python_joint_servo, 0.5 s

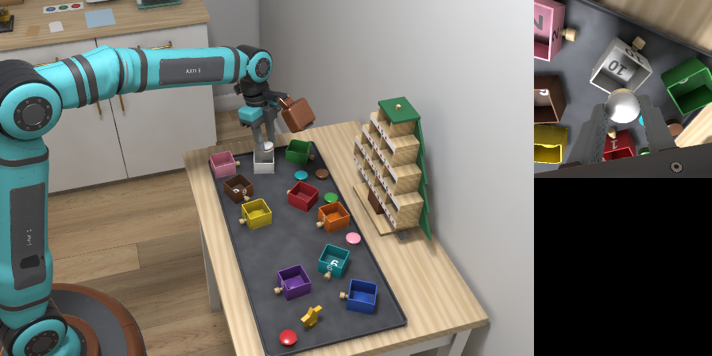R joints -29 11 99 -13 69 84, 692 301 97, 13 -16 -98, 77 64 0, 34. Camera 487 -849 1050, 13 72 -68, 98 -18 -1
arm.servo_j([-0.509, 0.185, 1.720, -0.219, 1.206, 1.464])
arm.gripper.move(0.034)

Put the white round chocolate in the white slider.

arm.servo_j([-0.525, 0.203, 1.762, -0.226, 1.152, 1.493])
arm.gripper.move(0.031)
